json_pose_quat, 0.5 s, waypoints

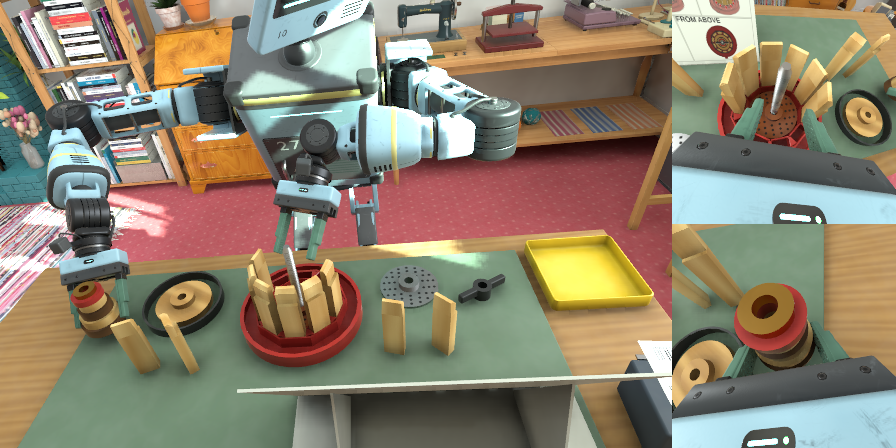R 600 -382 57, 73 22 -65, 29 -96 0, 71. L 538 5 148, 72 -26 -64, -34 -94 0, 56. Base. Camera 1116 170 644, -79 -11 -60, -6 99 -12
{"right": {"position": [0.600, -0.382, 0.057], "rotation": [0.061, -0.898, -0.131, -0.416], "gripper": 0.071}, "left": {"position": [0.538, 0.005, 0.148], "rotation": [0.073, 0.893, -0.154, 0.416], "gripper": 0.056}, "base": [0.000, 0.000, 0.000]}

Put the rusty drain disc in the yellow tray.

{"right": {"position": [0.600, -0.381, 0.058], "gripper": 0.062}, "left": {"position": [0.548, 0.012, 0.076], "rotation": [0.069, 0.895, -0.146, 0.416]}}
